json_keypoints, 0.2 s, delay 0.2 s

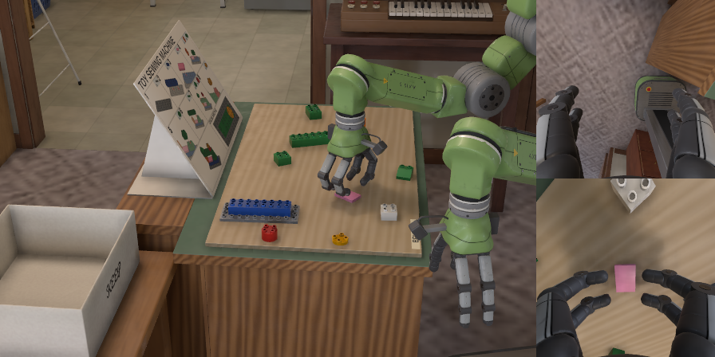R 442 -130 31, 0 -1 -100, 77 63 -1, 41, tips 18 -29 130, 18 28 130, -18 28 130, -18 -29 130. L 370 342 99, 0 0 -100, 0 -100 0, 126, tips 18 74 147, 18 -74 147, -18 -74 147, -18 74 147. Base. Camera 807 1366 891, -11 -87 -48, -99 14 -2
{"right": {"points": [441.9, -129.6, 151.3, 417.9, -149.7, 31.5, 465.3, -111.0, 31.1], "thumb": [18.3, -28.9, 130.3], "index": [18.4, 28.3, 130.3], "middle": [-18.4, 28.5, 130.4], "ring": [-18.4, -28.6, 130.4]}, "left": {"points": [370.0, 342.1, 218.6, 369.7, 269.2, 98.6, 369.9, 415.3, 98.7], "thumb": [18.4, 74.0, 146.6], "index": [18.4, -74.1, 146.5], "middle": [-18.4, -74.1, 146.5], "ring": [-18.4, 74.1, 146.5]}, "base": [0.0, 0.0, 0.000]}

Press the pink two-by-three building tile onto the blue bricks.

{"right": {"points": [441.2, -130.6, 126.4, 418.0, -150.1, 6.3, 465.7, -111.5, 6.5], "thumb": [18.3, -28.3, 130.8], "index": [18.4, 29.1, 130.6], "middle": [-18.4, 28.8, 130.2], "ring": [-18.4, -28.9, 130.0]}, "left": {"points": [370.2, 342.0, 218.5, 370.0, 269.1, 98.4, 370.1, 415.2, 98.6]}}
